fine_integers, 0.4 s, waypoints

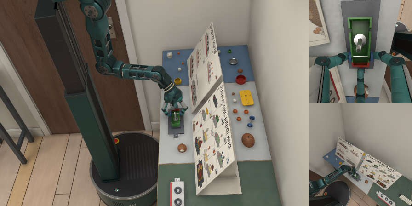R 352 -132 31, 3 -1 -100, -78 62 -3, 56, tips 0 -39 152, 35 20 152, -25 14 150. Base. Camera 297 -1343 1417, -3 68 -73, 99 -10 -12
35245,-13203,3062,-13526,28082,-299,5595,0,-3908,15220,3531,2039,15241,-2509,1448,15050,0,0,0

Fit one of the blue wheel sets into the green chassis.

35241,-13214,3000,-13520,28072,-293,6323,0,-4340,15232,3782,2168,15247,-2819,1654,15050,-1,0,-3
